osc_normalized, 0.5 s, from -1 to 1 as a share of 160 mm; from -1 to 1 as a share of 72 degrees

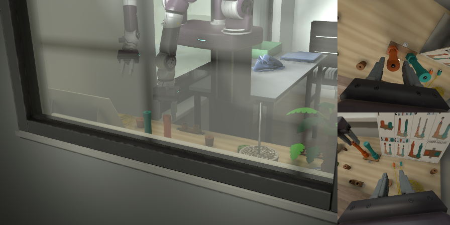R 352 -219 247, 58 44 -69, 59 -80 -1, 31. L 450 149 156, 2 0 -100, 45 -89 1, 49. Base. Camera 1567 1337 766, -65 -68 -34, -72 70 -3

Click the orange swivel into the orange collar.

[0.374, 0.345, -0.580, -0.019, 0.036, 0.002, 0.34, -0.110, 0.102, 0.318, -0.010, -0.102, 0.014, -0.04, 0.000, 0.000, 0.000]
